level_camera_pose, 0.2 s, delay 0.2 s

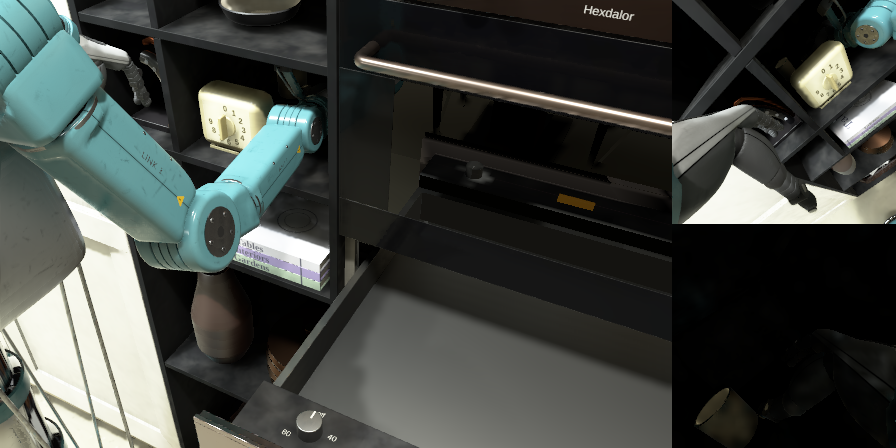R -10 514 1054, -25 26 93, 97 1 26, 71, tips 15 4 125, 21 90 126, 4 90 125. L -332 475 884, 0 100 0, -46 0 -89, 96, tips 15 12 123, 21 -106 124, 4 -106 125. Camera 1659, 0 61 79, 100 0 0
R498628513475526593597501526071t500500500i500500500m500500500 L417619471500600500454500411096t500500500i500500500m500500500

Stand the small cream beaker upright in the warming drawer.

R496628514472524593596499529072m500501500
